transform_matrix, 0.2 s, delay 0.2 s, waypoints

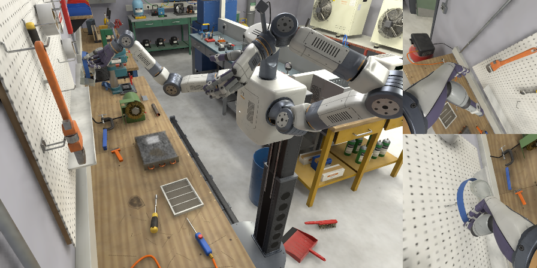R 754 -482 1493, 96 26 -10, 11 -70 -70, 0, tips 16 38 124, 21 52 126, 5 50 124, -13 51 121, -27 49 109. L 406 243 1624, 71 -61 -36, -45 -78 43, 96, tips 15 12 123, 21 -106 124, 4 -106 125, -13 -107 122, -28 -104 102. Base. Camera 684 910 1891, -29 -79 -55, -94 35 -1
right matrix: 0.250 0.113 0.962 0.754 -0.664 -0.702 0.256 -0.482 0.704 -0.703 -0.100 1.493; gripper: 0.000; thumb: 0.016 0.038 0.124; index: 0.021 0.052 0.126; middle: 0.005 0.050 0.124; ring: -0.013 0.051 0.121; little: -0.027 0.049 0.109
left matrix: 0.543 -0.451 0.708 0.406 0.142 -0.782 -0.606 0.243 0.828 0.430 -0.361 1.624; gripper: 0.096; thumb: 0.015 0.012 0.123; index: 0.021 -0.106 0.124; middle: 0.004 -0.106 0.125; ring: -0.013 -0.107 0.122; little: -0.028 -0.104 0.102
base: 0.000 0.000 0.000

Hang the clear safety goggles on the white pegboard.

right matrix: 0.297 0.084 0.951 0.763 -0.664 -0.698 0.268 -0.483 0.686 -0.711 -0.151 1.493; gripper: 0.001; thumb: 0.012 0.076 0.103; index: 0.018 0.025 0.110; middle: 0.005 0.039 0.118; ring: -0.011 0.045 0.119; little: -0.028 0.050 0.109
left matrix: 0.543 -0.451 0.708 0.406 0.142 -0.782 -0.607 0.244 0.827 0.430 -0.361 1.624
base: 0.000 0.000 -0.001
